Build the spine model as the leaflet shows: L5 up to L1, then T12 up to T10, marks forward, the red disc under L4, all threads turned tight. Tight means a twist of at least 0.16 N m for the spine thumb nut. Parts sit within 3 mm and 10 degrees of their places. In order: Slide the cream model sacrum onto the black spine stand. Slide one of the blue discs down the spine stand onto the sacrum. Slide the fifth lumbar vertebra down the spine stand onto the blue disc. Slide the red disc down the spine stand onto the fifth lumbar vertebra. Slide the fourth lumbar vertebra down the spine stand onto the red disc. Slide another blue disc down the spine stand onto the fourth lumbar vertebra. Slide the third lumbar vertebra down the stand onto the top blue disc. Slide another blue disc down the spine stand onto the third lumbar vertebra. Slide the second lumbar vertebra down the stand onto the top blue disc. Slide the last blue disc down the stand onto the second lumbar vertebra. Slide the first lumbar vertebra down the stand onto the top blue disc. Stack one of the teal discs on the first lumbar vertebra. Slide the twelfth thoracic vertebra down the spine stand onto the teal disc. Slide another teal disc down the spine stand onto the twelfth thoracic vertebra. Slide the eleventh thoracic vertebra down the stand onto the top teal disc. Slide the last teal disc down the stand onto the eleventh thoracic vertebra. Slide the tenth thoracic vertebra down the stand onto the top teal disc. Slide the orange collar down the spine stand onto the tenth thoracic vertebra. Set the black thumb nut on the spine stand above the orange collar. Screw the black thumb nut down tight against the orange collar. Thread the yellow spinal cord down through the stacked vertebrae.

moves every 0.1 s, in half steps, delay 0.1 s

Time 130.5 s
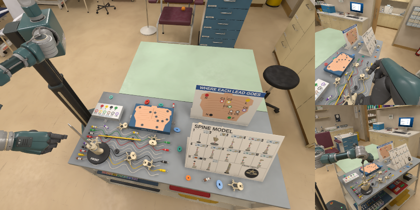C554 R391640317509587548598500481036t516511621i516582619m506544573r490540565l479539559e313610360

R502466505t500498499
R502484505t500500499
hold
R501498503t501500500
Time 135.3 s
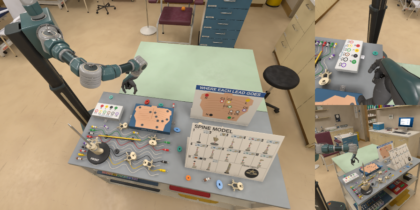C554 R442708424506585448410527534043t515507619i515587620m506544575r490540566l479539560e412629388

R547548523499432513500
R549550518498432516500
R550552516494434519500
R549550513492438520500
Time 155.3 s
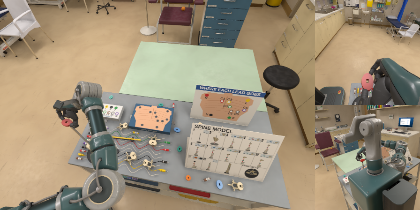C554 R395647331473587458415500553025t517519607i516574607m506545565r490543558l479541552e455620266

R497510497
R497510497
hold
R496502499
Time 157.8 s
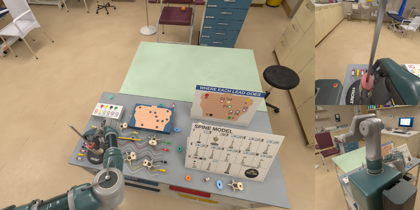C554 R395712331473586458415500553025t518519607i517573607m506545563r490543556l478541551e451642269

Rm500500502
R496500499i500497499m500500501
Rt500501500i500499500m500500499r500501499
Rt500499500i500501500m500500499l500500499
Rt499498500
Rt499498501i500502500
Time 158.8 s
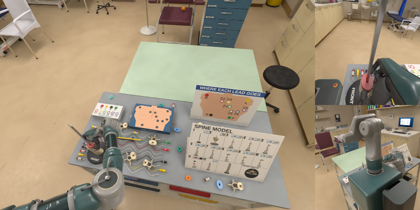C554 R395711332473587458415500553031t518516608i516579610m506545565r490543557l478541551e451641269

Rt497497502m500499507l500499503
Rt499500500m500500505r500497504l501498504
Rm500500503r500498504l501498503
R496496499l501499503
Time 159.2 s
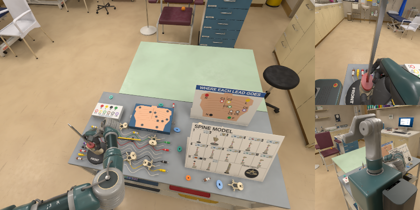C554 R395712331473586458415500553036t515512611i515581611m506544573r490540562l479539556e451642269

R498490499m500500501r500500502
R498482499t500501500r500500502
R502472505l500501501
R507466514
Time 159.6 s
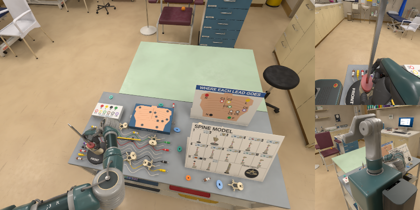C554 R395710331473586458415500553035t515512611i515581611m506544574r490540565l479538558e451641269

R515460528
R522458537r500500501
R526462543
R524472542
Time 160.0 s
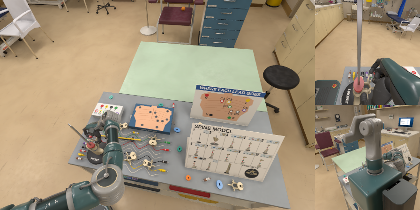C554 R399702338473587458415500553034t515513611i515581611m506544574r490540566l479539559e451639271

R519482533
R513488522
R505494509
R499496502
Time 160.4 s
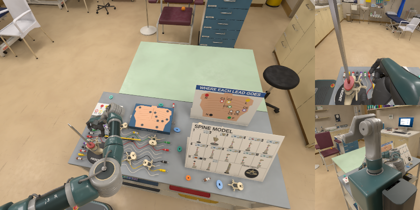C554 R403699344473586458415500553034t515513611i515581611m506544574r490540566l479539559e448638276

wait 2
Ri500500501
Rt501498503i499503505
Rt502492510i499511511
Rt500484512i499519511
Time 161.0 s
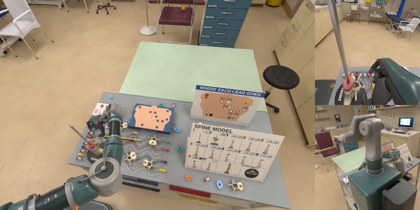C554 R403698345473587458415500553037t516511613i515584615m506544574r490540566l479539559e448638277

Rt499480508i501516507
Rt499485502
Ri501504500
Rt500497499
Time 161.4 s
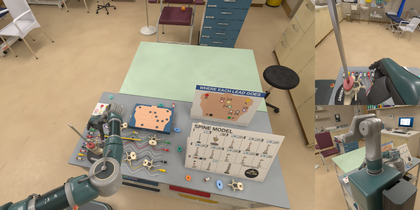C554 R403698345473587458415500553068t515490624i515603625m506544574r490540566l479539559e448638277

hold
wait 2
R496496500501500503500
R493492508506504507500
R487486516514508512500
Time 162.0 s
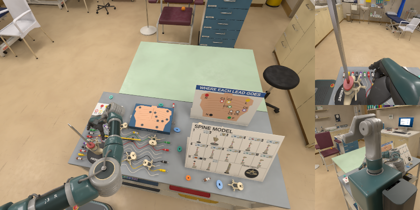C554 R403698345473586458415499553070t515488623i515603624m506544574r490540566l479539559e448638277

R484478524521512517500e507500488
R482468534527516524500e508498486
R484458545533524526500e509502482
R492450553536530529500e510506476
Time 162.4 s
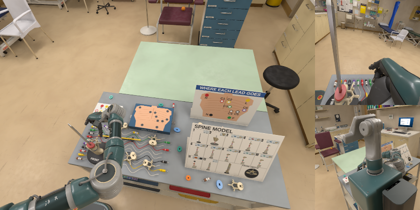C554 R400694350459587472421482558070t515488623i515603624m506544574r490540566l479539559e450638274

R504440560537538530500e511506472
R521432567540546529500e513504462
R540430568539554526500e514504460
R560430565534562522500e515502458
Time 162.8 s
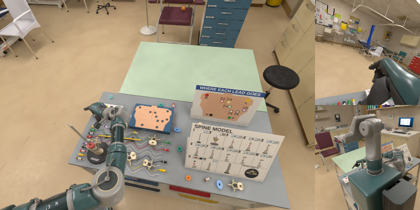C554 R400682364440579507444451567070t515488623i515603624m506544574r490540566l479539559e452638269

R584438560527568519500e513500456
R604450548518570514500e513498458
R618466533509572510500e512498453
R623484515497572507500e512496455
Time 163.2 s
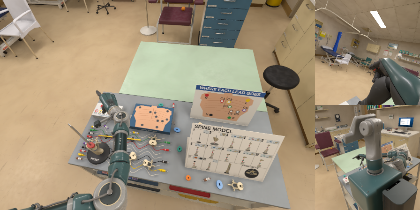C554 R416669379443566549484433572070t515488623i515604624m506544574r490540566l479539559e455638260

R623506495484568507500e510494452
R615522477474562505500e508492458
R600538460466554504500e508492460
R583546445460544503500e507488462
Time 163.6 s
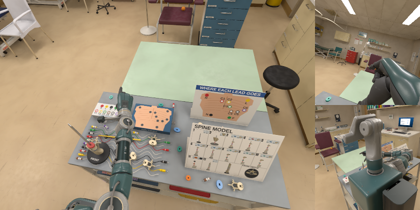C554 R442670380468569565522439576070t515488623i515604624m506544574r490540566l479539559e457636251

R560548438457534506500e505490465
R536540437457526511500e504488474
R513530441459518511500e503490482
R498518447462512513500
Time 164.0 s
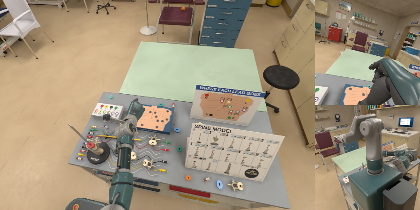C554 R457680368480585549545464582070t515488623i515604624m506544574r490540566l479539559e459634243

R489512452467506513500
R486506460473502513500
R486504466479500509500
R484502474484498507500
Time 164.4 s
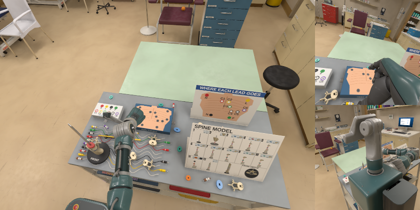C554 R456683357474592529552488584070t515488623i515604624m506544574r490540566l479539559e459631240

R489500485490498504500
R494498493
hold
hold
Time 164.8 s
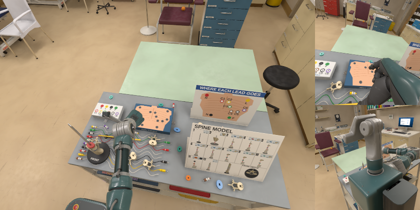C554 R454684354471593521552497585070t515488623i515604624m506544574r490540566l479539559e459630240

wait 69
R497490497e499498497
R497474497e498482499
R496458499e500462500
R496448500e500456500
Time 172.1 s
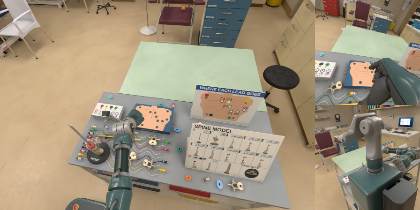C554 R454682354471593521552497585070t515488623i515604624m506544574r490540566l479539559e459629240

R496446499e500456500
R497454497e500454500
R497468497e500462500
Re499484502
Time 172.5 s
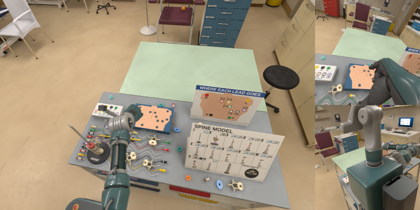C554 R454671354471593521552497585070t515488623i515604624m506544574r490540566l479539559e459620240

hold
hold
hold
R496496499
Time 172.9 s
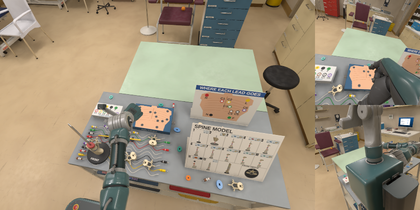C554 R454670354471593521552497585070t515488623i515604624m506544574r490540566l479539559e459617240

hold
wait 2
B500496504
B500491509
B500484514
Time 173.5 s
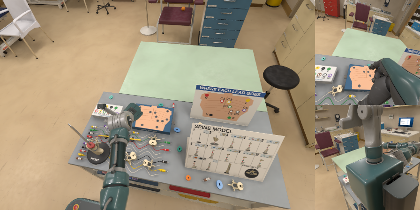C554 R454670354471593521551497586070t515488623i515604624m506544574r490540566l479539559e459617240

B500478519
B500472524
B500468528
B500464532
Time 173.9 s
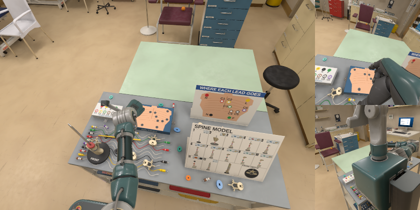C554 R456670359469593519546497589070t515488623i515604624m506544574r490540566l479539559e467617245

B500460536
B501456539
B501454541
B501452543
